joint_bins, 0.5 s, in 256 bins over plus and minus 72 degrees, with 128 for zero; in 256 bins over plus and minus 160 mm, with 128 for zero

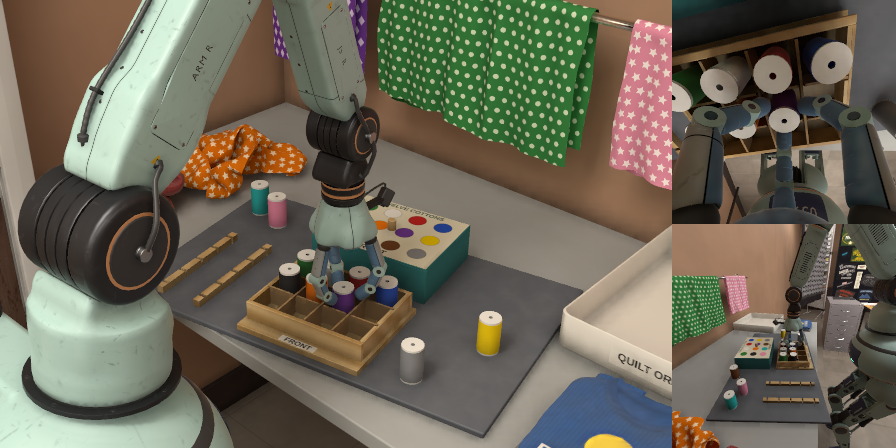R joints -4 28 126 -2 19 127, 373 29 854, 1 0 -100, -51 -86 0, 33, tips 0 -24 146, 22 12 146, -21 12 146. Torso joints 286. Base. Camera -447 -712 1603, 64 59 -50, 68 -74 0

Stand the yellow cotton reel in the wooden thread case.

128 127 128 128 129 128 74 128 127 128 129 129 128 126 129 128 128 128 128 128
